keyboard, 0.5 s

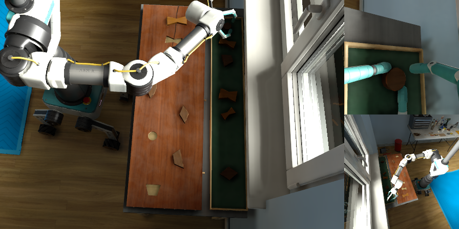R 257 1348 850, 53 78 34, 79 -31 -53, 35, tips 0 -25 199, 18 11 198, -21 14 199. Base. Camera 1377, 0 95 31, 100 0 0

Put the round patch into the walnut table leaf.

> a22 r41 s21 x15 middle -1 0 1
